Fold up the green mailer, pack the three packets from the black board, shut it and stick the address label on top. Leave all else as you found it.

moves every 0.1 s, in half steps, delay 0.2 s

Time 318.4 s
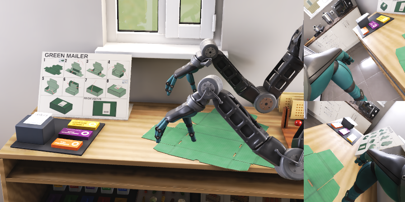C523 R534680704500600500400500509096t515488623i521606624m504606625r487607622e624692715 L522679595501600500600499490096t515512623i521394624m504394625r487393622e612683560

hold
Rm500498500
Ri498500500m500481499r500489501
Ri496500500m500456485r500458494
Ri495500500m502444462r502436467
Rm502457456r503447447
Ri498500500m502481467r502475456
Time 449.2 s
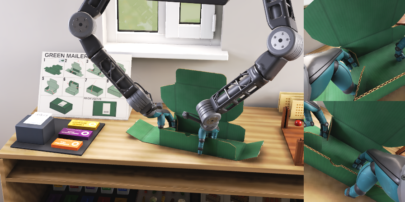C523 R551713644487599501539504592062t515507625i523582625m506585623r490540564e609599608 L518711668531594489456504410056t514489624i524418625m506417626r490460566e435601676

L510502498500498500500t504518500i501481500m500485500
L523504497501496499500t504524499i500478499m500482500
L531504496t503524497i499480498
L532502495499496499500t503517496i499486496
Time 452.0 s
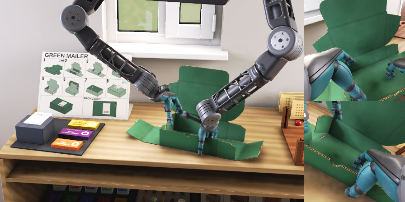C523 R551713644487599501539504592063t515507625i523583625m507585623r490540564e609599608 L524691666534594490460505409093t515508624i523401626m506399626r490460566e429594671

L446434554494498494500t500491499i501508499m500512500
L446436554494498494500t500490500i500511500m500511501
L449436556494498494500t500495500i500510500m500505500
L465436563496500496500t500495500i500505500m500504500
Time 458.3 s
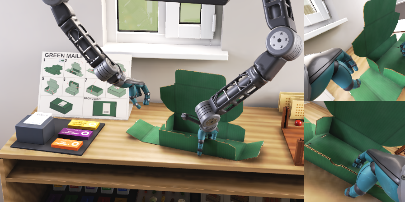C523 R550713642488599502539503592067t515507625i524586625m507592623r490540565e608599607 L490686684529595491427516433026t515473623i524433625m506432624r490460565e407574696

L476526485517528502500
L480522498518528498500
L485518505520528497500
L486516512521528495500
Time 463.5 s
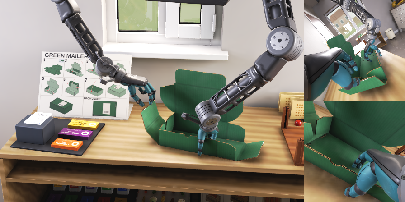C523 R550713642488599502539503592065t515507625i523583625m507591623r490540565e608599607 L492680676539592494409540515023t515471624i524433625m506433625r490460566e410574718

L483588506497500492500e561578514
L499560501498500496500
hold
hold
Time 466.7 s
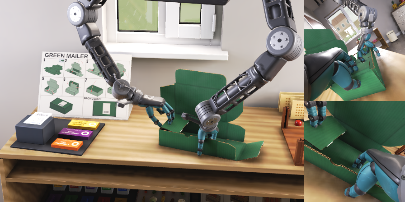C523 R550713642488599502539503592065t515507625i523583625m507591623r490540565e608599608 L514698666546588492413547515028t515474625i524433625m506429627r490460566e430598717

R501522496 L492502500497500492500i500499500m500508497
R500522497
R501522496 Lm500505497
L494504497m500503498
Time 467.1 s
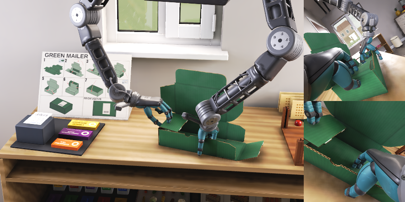C523 R551713643487599501539504592064t515507625i523581625m507589623r490540565e609599608 L514697667555583491418556514025t515474625i524434625m507435626r490460566e432599718

hold
Lm500502499
Lm500501499
hold
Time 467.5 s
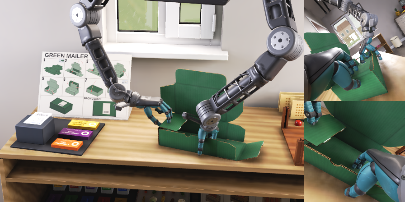C523 R551713643487599501539504592063t515507625i523581625m507588623r490540565e609599608 L514697667554583490418555514025t515474625i524433625m507435625r490460566e432599718

Lm499501499
Lm499501500
Lm499500500
R500522494 L494506500t500496499
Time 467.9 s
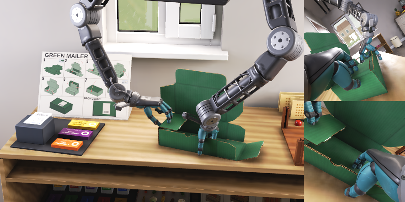C523 R551713643487599501538504592063t515507625i523581625m507588623r490540565e609599608 L514697667554583490418555514025t515474625i524433625m506434624r490460566e432599718

R501522496 L497512500502500504500t501491498i500502500m500502500r500500498
L499516501503500508500r500500497
L499516501503500517500
L497514503503500520500r500499498
L497512503502500513500t500499500r500499498
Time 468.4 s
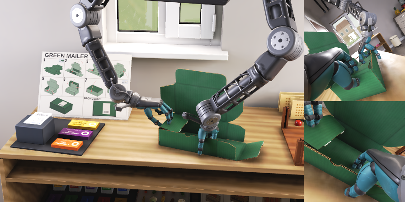C523 R551713643487599501538504592062t515507625i523580625m506588623r490540565e609599608 L514698666552585491417553515021t515468623i524434625m506431625r490460564e432600717

hold
L494506503
Lr500500499
L497508503502500507500
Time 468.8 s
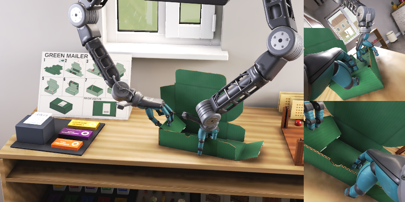C523 R551713643487599501538504592062t515507625i523580625m506587623r490540565e609599608 L514700666546589492413546515019t515467623i524434625m506432625r490459562e431599716

L503512503505502521500r500500499
L507516504506502531500r500500499
L509516505506502534500
L514514502505504530500t501497499m500504499r500500499
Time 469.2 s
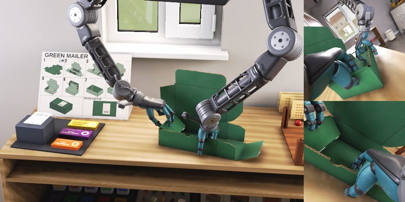C523 R551713643487599501538504592062t515507625i523580625m506587623r490540565e609599608 L514700666540591493410540517019t515467623i524434625m506432625r490459561e429598715

L523508499505504518500t501495499
L514508502505504513500t501491498r500499498
L499508504503502511500t502487497i499502499m500502500
L497508503503502511500t501484496i499503499
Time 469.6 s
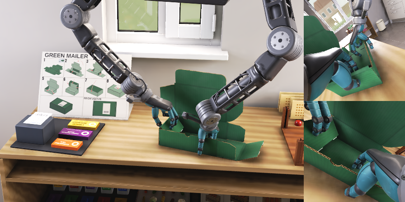C523 R551713643487599501539504592062t515507625i523580625m506587623r490540565e609599608 L516702666521598496405522520025t515473624i524435625m506433625r490459560e424596698

L499510504503502511500m500503500
L500510503503504517500t501486496m500504499
L500514503506508525500t501485496i500504499m500506499
L500518503509508531500t501485496
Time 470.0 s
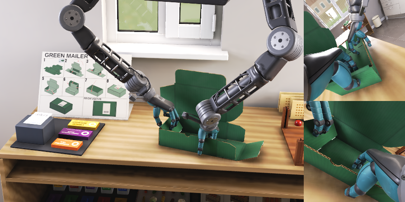C523 R551713643487599501539504592062t515507625i523580625m506587623r490540565e609599608 L516703667513599497404514523023t516471624i523435625m506432625r490458558e425593676

L497520503509508534500t501484495i500504499
L493520504508508530500i499505499m499509497r500500499
L490520504505506518500t500482495
Lt500480494i499505499m499510497
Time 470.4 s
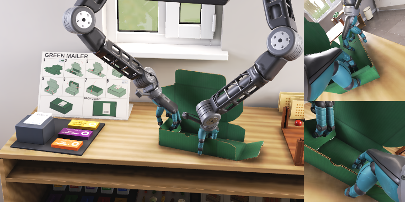C523 R551713643487599501538504592062t515507625i523580625m506587623r490540565e609599608 L516703667495600502404494528022t517471624i523437624m507432625r490458558e437591655

L486518506503500506500t500479494i500506499
Lt501478493m500510498
Lt501477492m500511497r500499499
Lt501476492i499507498
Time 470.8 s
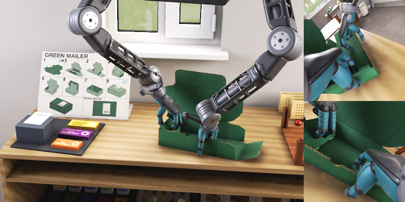C523 R551713643487599501538504592062t515507625i523580625m507587623r490540565e609599608 L516703666489599503405488530022t517472624i523437624m506433624r490458557e440591652

Lt501475491i499508498m499512497r499500500
Lt501474491r500501501
Lt501473490i499509498m499513496
L486518506501502501500t501472490
L485516507500502497500t502471489i499510497m499514496
L485514507498500493500t502470488
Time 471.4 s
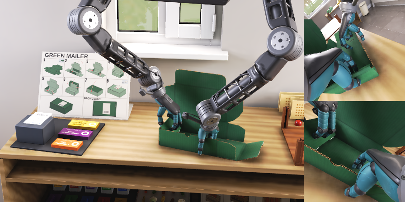C523 R551713643487599501538504592062t515507625i523580625m507587623r490540565e609599608 L516703666489599503405489530022t517472624i523437624m506433624r490458557e440591651

L486514506497500492500t502470488i499511497m499515495
L486512506497502492500t502469487i499512496m500516494
L486512506497502492500
L487510505497500489500t502469487i498514496m499518493r500499499
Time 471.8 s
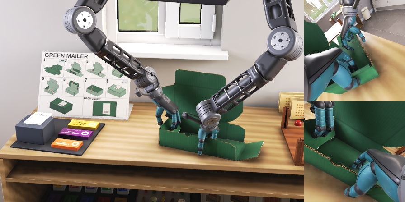C523 R551713643487599501538504592062t515507625i523580625m507587623r490540565e609599608 L516703667497600501405497531020t517469623i523436624m506432625r490458557e436591657

L489508503497500489500i498516495m499519492
L490508504497500492500t502469486
Li498518493m499520491
L492508503t503469485i497519493
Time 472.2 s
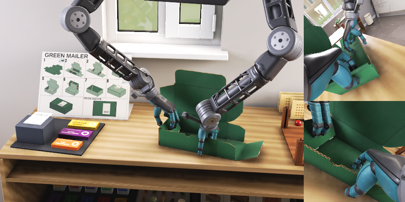C523 R551713643487599501538504592062t515507625i523580625m506587623r490540565e609599608 L515703667505600498405505531019t517467623i523434625m506432626r490457557e430592666

hold
hold
L497510503504500510500
L500512503508500521500
L500516503509500525500
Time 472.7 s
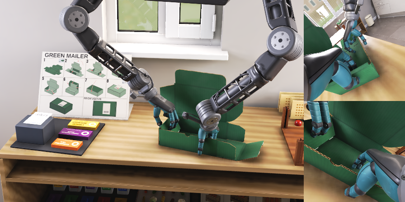C523 R551713643487599501538504592062t515507625i523580625m506587623r490540565e609599608 L515703667507600497405507530018t517466622i523434625m506432626r490457557e429593668

L497518503509500525500
L493516504505500513500t503466484i498515495r500500499
L489514506500500497500
L487512507497500489500
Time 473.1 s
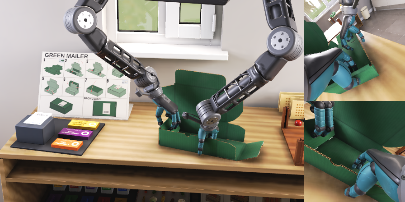C523 R551713643487599501538504592062t515507625i523580625m506587623r490540565e609599608 L516703667493600502405493531018t516469623i523437624m506434624r490457557e438591654

L487510507495500487500
L490508504495500487500
L490508504495500487500i499517494e470510560
hold
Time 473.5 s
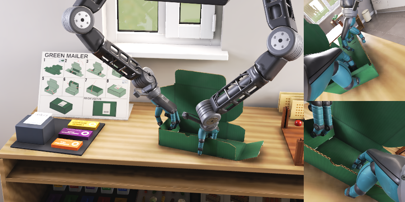C523 R551713643487599501538504592062t515507625i523580625m506587623r490540565e609599608 L515703667501600500405501531018t516467623i522436624m506433625r490457556e433592661

L493508504
L494508503500500500500t503470485i497518493m499519491
hold
hold
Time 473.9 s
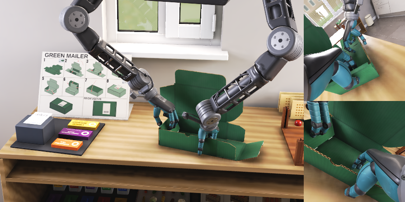C523 R551713643487599501538504592062t515507625i523580625m506587623r490540565e609599608 L515703667507600498405507531016t516466622i524435625m506433625r490457556e429593668

L496504504t503477490i499514495m500515494
L496498504t501492498i500505499m500505499
L496482504t500501500i501499500m500499500
L496464502500500497500t500503500i500497500m500497500
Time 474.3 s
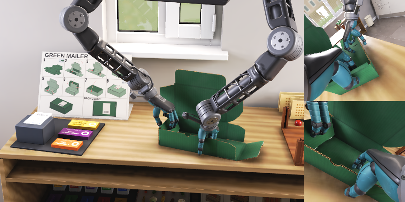C523 R551713643487599501538504592062t515507625i523580625m506587623r490540565e609599608 L515703667507600497405507531017t516465622i522435625m505433625r490457556e428593669

L496450502498500496500t500505500i500495500m500494500
L496448502498498496500t500519501i500484500m500485500r500502504
L497446500497496492500t499521501i500488500m501484499r500501505e469472509
L500448500497494489500t499517501i501491500m501488499r500501505e467474521
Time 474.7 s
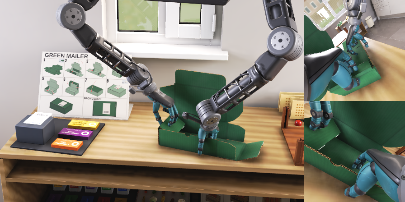C523 R551713643487599501538504592062t515507625i523580625m506587623r490540565e609599608 L514697667509600497405509531025t516470623i523432625m505429625r490457556e425589667

L507460501494484486500t499505500m501500500r500501506
L513472501491474486500t500499500m500505500r500501505
L509480503491468486500r500501504
L503482503488466486500m500502500
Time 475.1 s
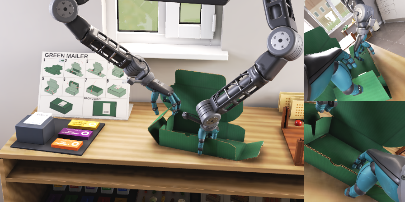C523 R551713643487599501538504592062t515507625i523580625m506587623r490540565e609599608 L515686667517598495405517524057t515489624i524419625m506415625r490459562e419583670

L490488507488470492500r500500501
L479492510490472496500
L475488509490472496500
L469488512489468495500
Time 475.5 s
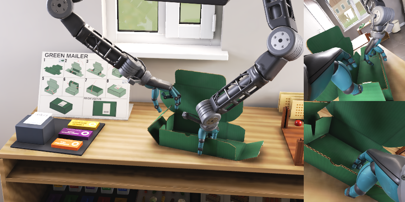C523 R551713643487599501538504592062t515507625i523579625m506587623r490540565e609599608 L516682669526596493404527499053t515487624i524419625m506419625r490460565e414583685

L461490515489466495500
L452494521491466497500
L443494523492464500500
L436494524492464500500
